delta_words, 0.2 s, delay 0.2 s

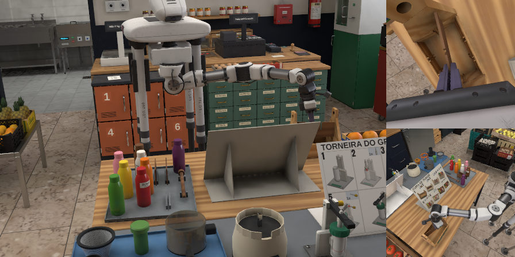R 513 639 1851, 18 98 -3, -14 0 -99, 3. Base. Camera 776, -1 33 95, 100 4 0

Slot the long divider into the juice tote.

R left 1 down 6 near 2 ccw 12 close 3 B500500500
